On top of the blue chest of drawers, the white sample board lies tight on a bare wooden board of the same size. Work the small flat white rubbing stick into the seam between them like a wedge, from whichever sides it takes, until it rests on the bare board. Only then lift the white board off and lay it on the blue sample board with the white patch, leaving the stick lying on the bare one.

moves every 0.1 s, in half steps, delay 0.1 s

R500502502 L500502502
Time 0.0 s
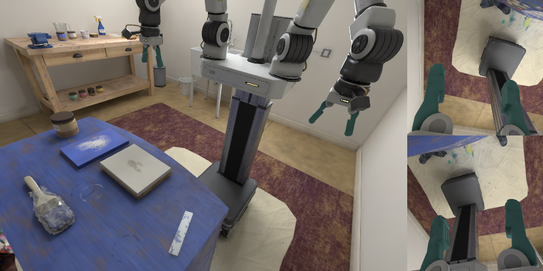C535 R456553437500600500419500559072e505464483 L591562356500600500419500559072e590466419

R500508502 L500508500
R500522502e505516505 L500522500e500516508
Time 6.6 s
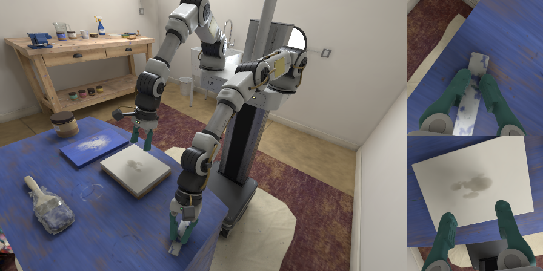C535 R457602371482595476419500559050e494508441 L496624308485583446403500526012e542545393

R497566493 L503512505
R497560493498500500500 L508512510500504498500
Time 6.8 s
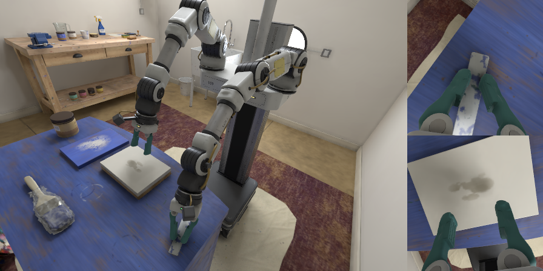C535 R457607371482595476419500559050e493512439 L496624308485582445403500526012e542545393

R499544496 L516512520502510498500
R500526500 L524512528502512498500
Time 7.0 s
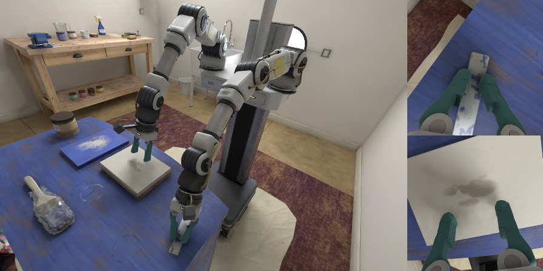C535 R456614370482595475419500559050e492516437 L497624309484582445404500527012e542544394

R500516500 L531514536502516498500
R502516502 L534514540502518498500
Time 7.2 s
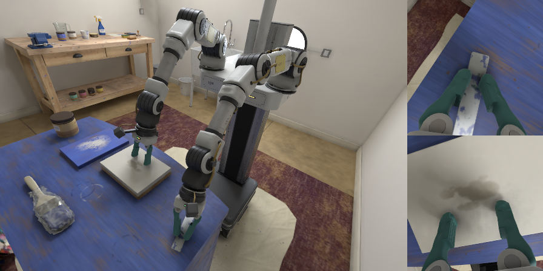C535 R456617370482595475419500559050e492518436 L499624311482582446405500531012e542539394

R505512507 L536514547502520498500
R509512512 L536514547502522498500
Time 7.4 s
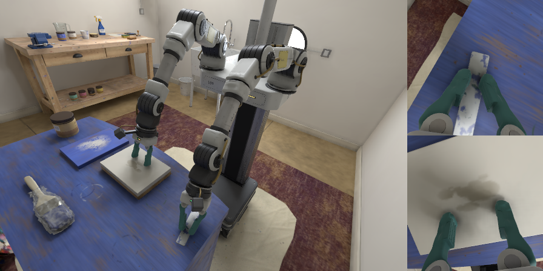C535 R456617370482595475419500559050e492519436 L502624315478582447407500537012e543533393

R513512517 L538514550502524498500
R514512520 L540514550503524497500
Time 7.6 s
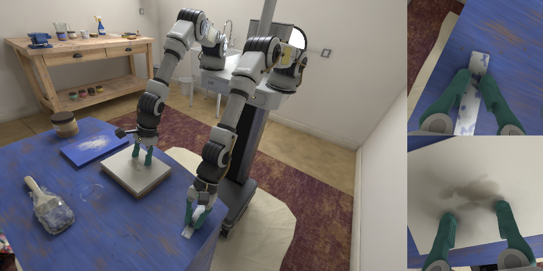C535 R457617371481595474419500559050e492518436 L506624320474582449410500544012e546527392

R514512520 L538514550503522497500
R514512518 L535514547502520498500
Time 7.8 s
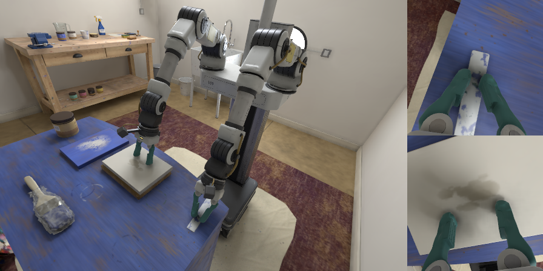C535 R458617372481595474419500559050e493517437 L509624324470582451415500552012e549522391

R514512518 L531514542502518498500
R514512518 L525512534503516497500
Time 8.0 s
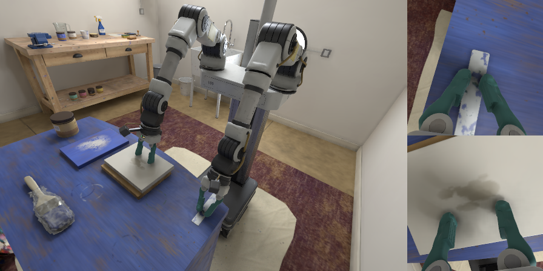C535 R459617373481595474419500559050e493516437 L513624329467582453418500558012e553519390

R509508512 L519512527505512497500
R506502510 L514512518504508499500
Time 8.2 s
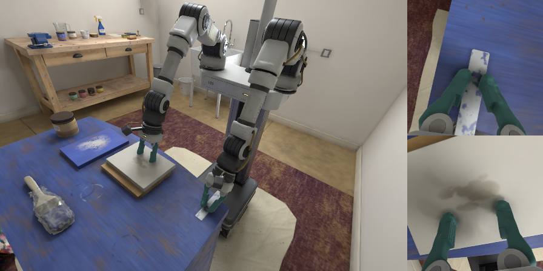C535 R460617375481595474419500559050e494514437 L515624332464582455422500562012e555517389

R503490505 L510508510
R501478504500502498500 L506502508
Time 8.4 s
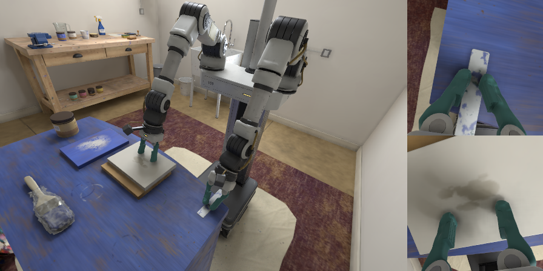C535 R460617376482595474419500559050e494514438 L516624334463582457424500565012e558516388

R492480506501514496500 L503494505
R483492511501528494500 L502486502501500496527
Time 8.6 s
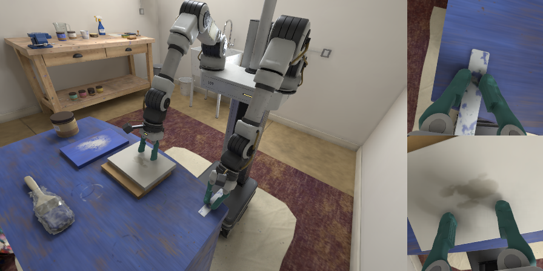C535 R460615376482595475419500559050e494512438 L517624334463583457424499565012e558515388

R478500514502536492500 L508490510509500490500
R480502516502536492500 L518498520520500484500
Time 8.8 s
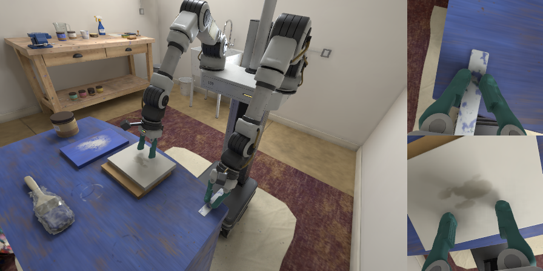C535 R459614377482596477425502567050e494512439 L517623335464583458424500565012e558514389

R480502516502536492500 L523502526525502479500
R480502514502534492500 L523502526526502477500
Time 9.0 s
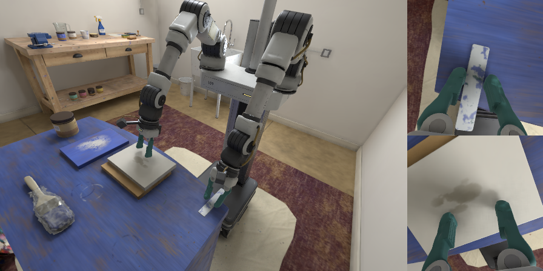C535 R456614378482596480435503576050e494512438 L519622337469588463424500565036e560513389

R478502516502534492500 L520502527523500479500
R478500516499534494500 L520502527523500479500
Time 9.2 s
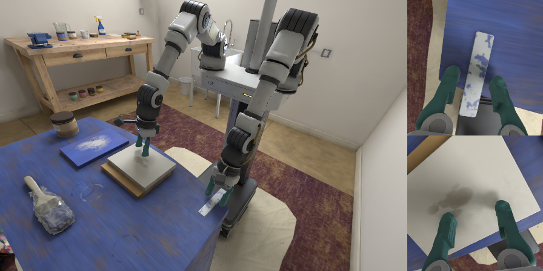C535 R455614380482597483445505584050e494513438 L521623339476593472425500566039e562512388

R480500516501536494500 L520502527525500479500
R478502514502536492500 L523502526526500477500
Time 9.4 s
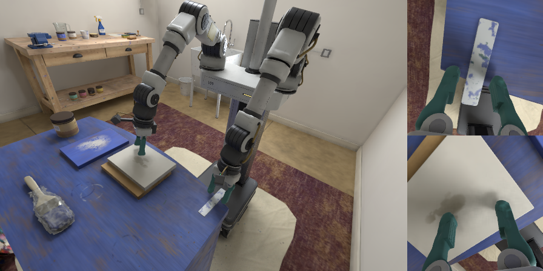C535 R452614381483597485456506590050e494513438 L523622342483596479425501566039e563511388

R478502514502536492500 L523502526526500477500
R480502516502534492500 L519502525523500481500
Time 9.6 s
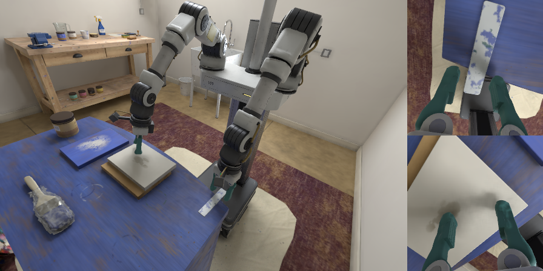C535 R450614382484598488469506595050e493515438 L526622345491599488425501566039e563512387

R490502510499520496500 L513502517515500487500
hold
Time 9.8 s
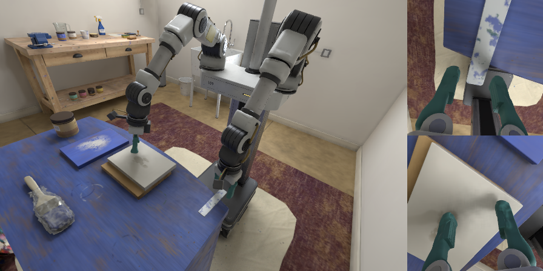C535 R448614384485599491482506598050e492515438 L528622347498600497425500566039e563513387

R500500500500500500500
hold
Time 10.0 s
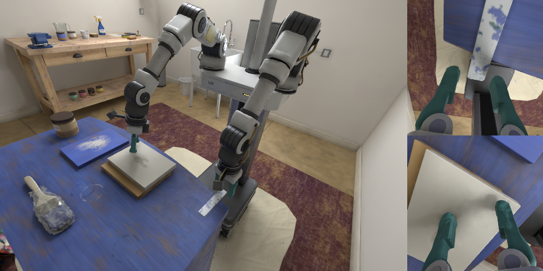C535 R447614384486599491485507599050e492516438 L529622348501600500425501566039e563514386

R502502502
hold
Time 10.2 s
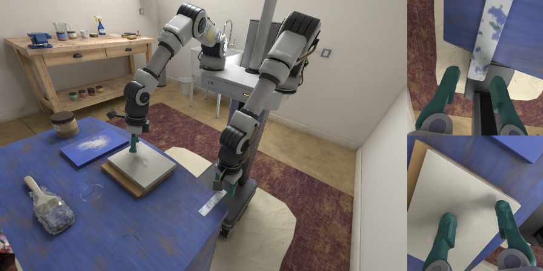C535 R447614384486599491485507599050e492516438 L529622348501600500425501566039e563514386

hold
hold
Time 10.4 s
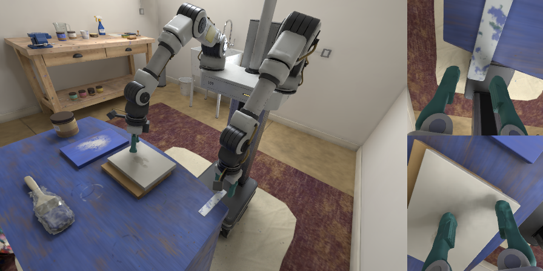C535 R447614384486599491484507599050e492516438 L528623348501600500425501566039e563514386

hold
L502504502
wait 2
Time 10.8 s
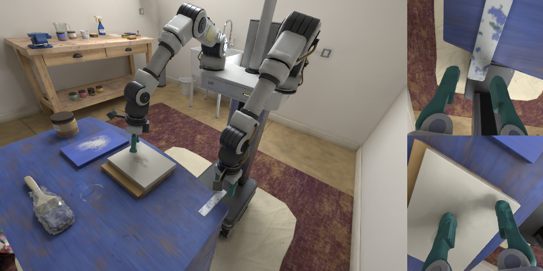C535 R447614384486599491484507599050e492516438 L529623348501600500425501566039e563514386

hold
L498516502500496502496
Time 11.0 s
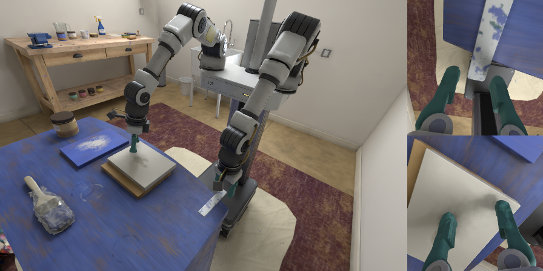C535 R447614384486599491484507599050e492516438 L529623348501600500425501566039e563514386

L495530503500494502500
L495534503
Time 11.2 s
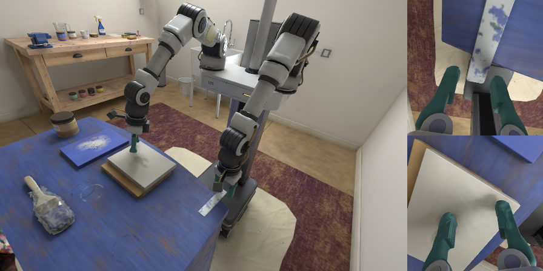C535 R447614384486599491484507599050e492516438 L528625348500600500424500564039e563515386

L498526502
L500514502
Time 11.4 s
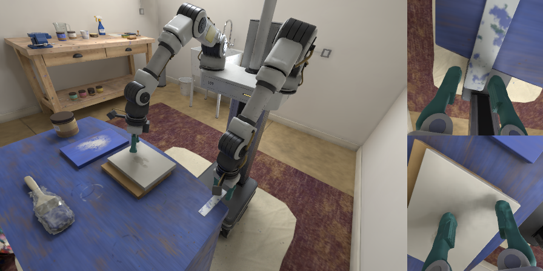C535 R447614384486599491484507599050e492516438 L528628348500600500423500564035e562517385

L502506502
hold
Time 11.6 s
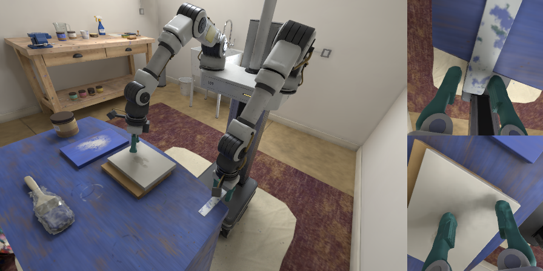C535 R447614384486599491484507599050e492516438 L528629348500600500423500564035e561519385

L500502500500500500466
hold
hold
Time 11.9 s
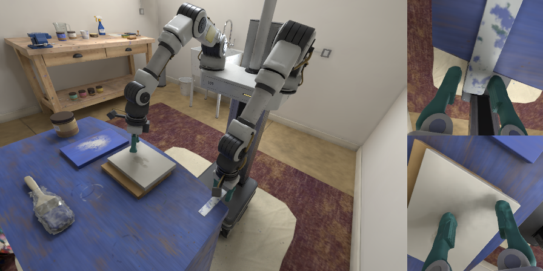C535 R447614384486599491484507599050e492516438 L528629348500600500423500564035e561519385

hold
hold
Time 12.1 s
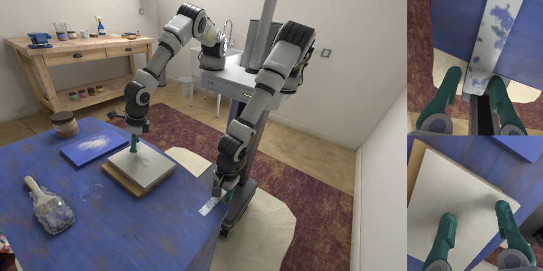C535 R447614384486599491484507599050e492516438 L528629348500600500423500564034e561519385

hold
hold
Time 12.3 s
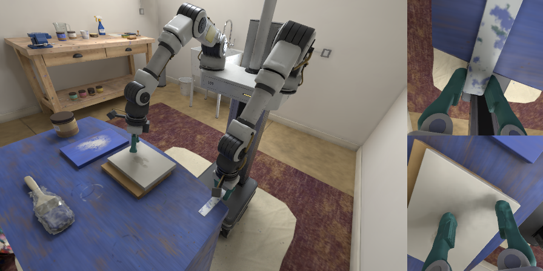C535 R447614384486599491484507599050e492516438 L528629348500600500423500564019e561519385

hold
R493502505500512498500 L502486502
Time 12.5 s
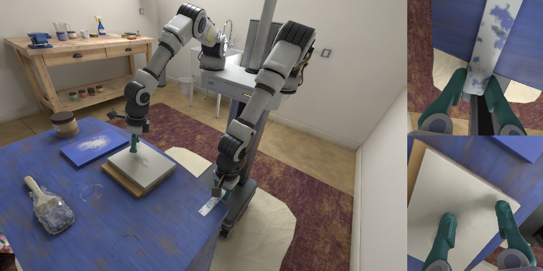C535 R447614384486599491484507599050e492516438 L528629348500600500423500564019e561519385

R486502509501524494500 L500472502
R480500514502532492500 L496470499500508500500
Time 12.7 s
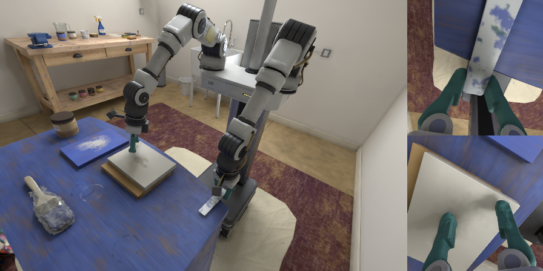C535 R446614385486599492490506599050e492516438 L528627348500600500423500564019e561518385

R480500514502534492500 L493476494500520498500
R478502514500538492500 L492486492498530498500
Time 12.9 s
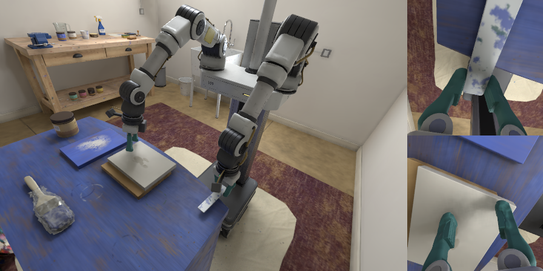C535 R444614386489599494502506600050e491517438 L527624348500600500426500567019e562515386

R478502516499538494500 L490494491498534498500
R478500516502536492500 L488498491498536498500
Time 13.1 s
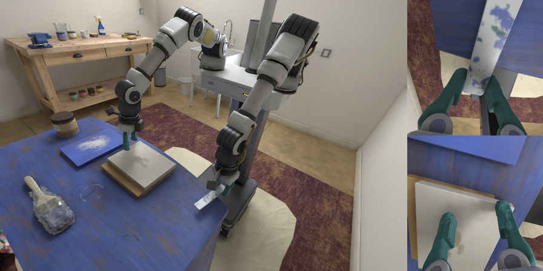C535 R442614388491599496516506599050e489519438 L526623347501600499434501575019e562515386

R478500514502536492500 L486498489498536498500
R478502516502536492500 L488500491498536498500
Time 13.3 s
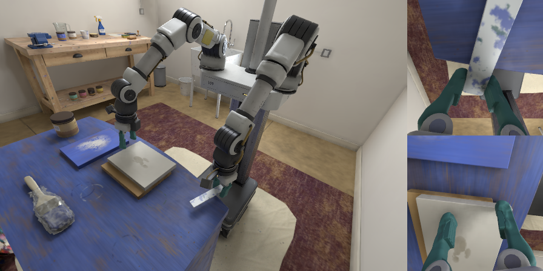C535 R439614389493600498529504596050e488520438 L525622346502600499445502583019e562516386

R480502514502536492500 L488500491498536498500
R480504514502536492500 L488498491498538498500
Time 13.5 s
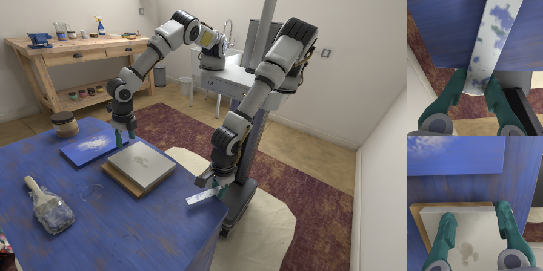C535 R437614390496600499542503591050e486521438 L523622345503600498456503590019e562517385

R483510513499532494500 L488498489498538498500
R490524506499520496500 L486498489498538498500
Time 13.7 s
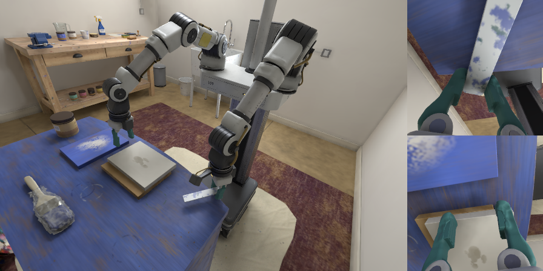C535 R435614392498600500554501584050e485523438 L522622344503600497469503595019e562518385

R502536500500510498500 L488500491498538498500
R510532494 L488500491498536498500
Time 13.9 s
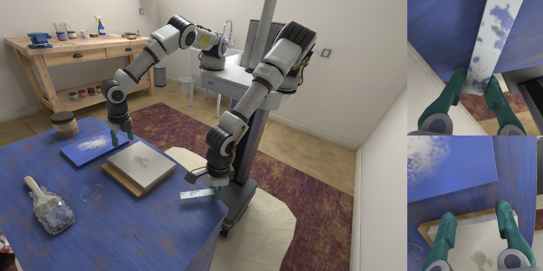C535 R434617392500600500559500581050e483525438 L520621342504600497483504598019e562520385

R514520491 L488498491498536498500
R519508490 L486498491498536498500
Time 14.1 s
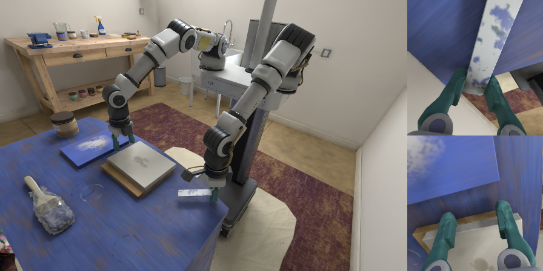C535 R435620391500600500559500580050e483528438 L519621341504600496496504600019e561521384

R519502488 L486498489497538497500
R517500487 L488500491498538498500
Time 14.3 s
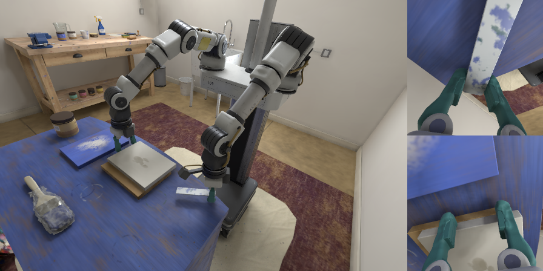C535 R437621390500600500559500581050e484529437 L518621340505600495510505599019e561522384

R515502489 L488498489498538498500
R510502494 L488498489498536498500
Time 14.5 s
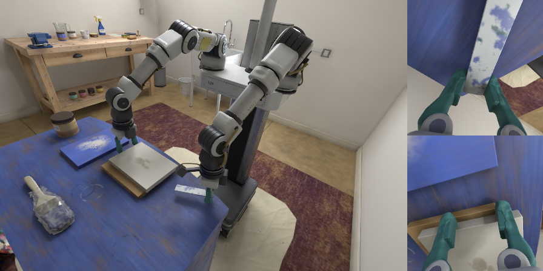C535 R439621389500600500559500581050e485529437 L516621339505600494524505597019e561523384

L488498491498536498500
L486500491498536498500
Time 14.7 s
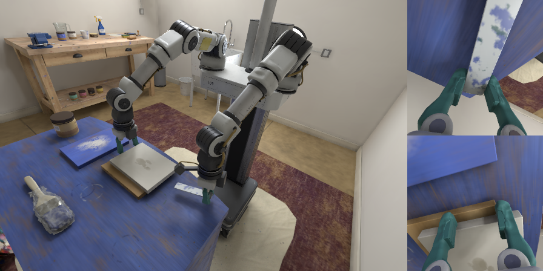C535 R440621388500600500559500581050e486529436 L515620338505600492537505593019e560524383

L485500493498534498500e503506497
L482508500498526498500
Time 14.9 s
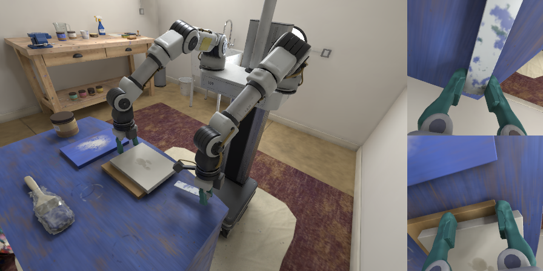C535 R440621388500600500559500581050e486529436 L513620336505599491549505587019e560526383

L480514508498518500500
L477520513
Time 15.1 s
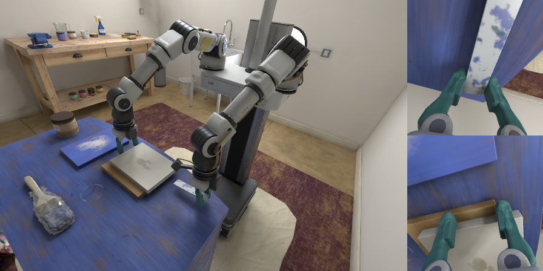C535 R440621388500600500559500581050e486529436 L511621337505599491556505583019e560527383

L480518514
L488512509
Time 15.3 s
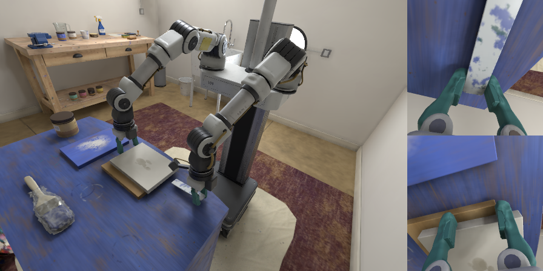C535 R440621388500600500559500581050e486529436 L509623338505599490558505581019e558529383

hold
hold
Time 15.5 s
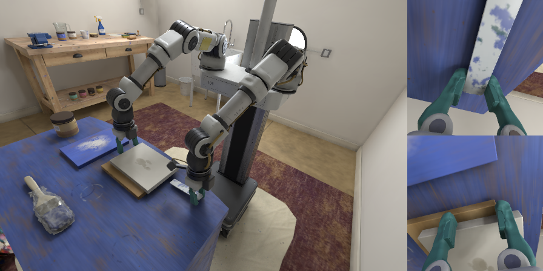C535 R440621388500600500559500581050e486529436 L508624339505599490558505581019e557530384

L502500500
L502500500500502500500
hold
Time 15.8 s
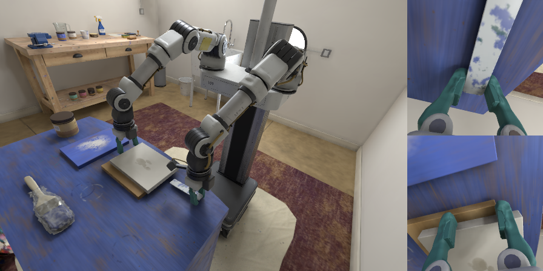C535 R440621388500600500559500581050e486529436 L508624339505599490558505581019e557530384

L497502505
L487502511
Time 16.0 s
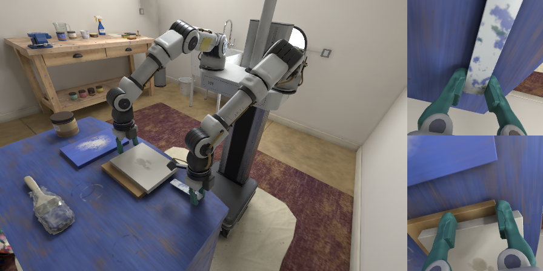C535 R440621388500600500559500581050e486529436 L508624339505599490559505581019e557530384

L480502514500500498500
L478502516e476492517
